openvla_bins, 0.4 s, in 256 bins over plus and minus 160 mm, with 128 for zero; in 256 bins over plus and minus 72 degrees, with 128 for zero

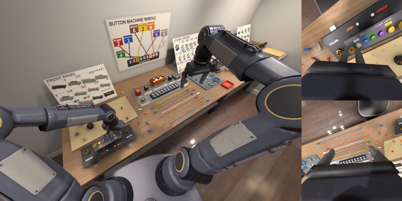R 222 -91 541, 0 66 75, -95 23 -20, 110. L -212 204 646, 0 66 75, -100 -3 3, 21. Base. Camera 704, 0 -66 -76

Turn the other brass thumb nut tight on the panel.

128 128 128 128 128 128 255 127 128 128 128 182 191 0 128 128 128
